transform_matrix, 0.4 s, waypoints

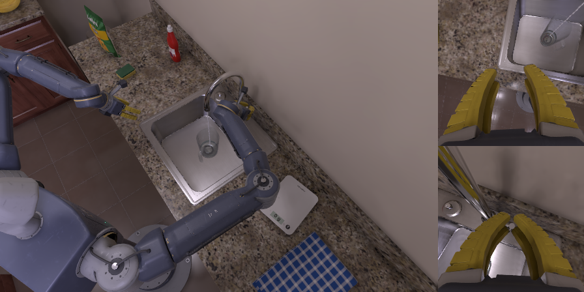R 825 -254 1042, 72 -13 -69, -16 -99 1, 5. L 524 169 1126, 47 -8 -88, -17 -99 0, 52. Camera 138 -477 2006, 41 23 -88, 47 -88 -1
right matrix: 0.679 -0.165 0.716 0.825 -0.107 -0.986 -0.125 -0.254 0.727 0.008 -0.687 1.042; gripper: 0.005
left matrix: 0.869 -0.169 0.465 0.524 -0.150 -0.986 -0.078 0.169 0.472 -0.002 -0.882 1.126; gripper: 0.052

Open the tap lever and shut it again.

right matrix: 0.705 -0.164 0.689 0.841 -0.120 -0.986 -0.112 -0.263 0.699 -0.003 -0.716 1.044; gripper: 0.006
left matrix: 0.869 -0.169 0.465 0.525 -0.150 -0.986 -0.078 0.168 0.472 -0.002 -0.882 1.126; gripper: 0.051
